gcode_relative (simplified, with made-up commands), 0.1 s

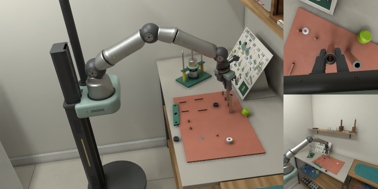R 735 -132 131, 22 11 -97, 48 -88 1, 18. Base. Camera 310 -1575 1086, -2 84 -54, 99 -6 -13

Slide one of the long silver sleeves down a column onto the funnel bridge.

G91 G1 X-2.3 Y13.7 Z21.2 A0.0 B0.2 C0.2 S0.8
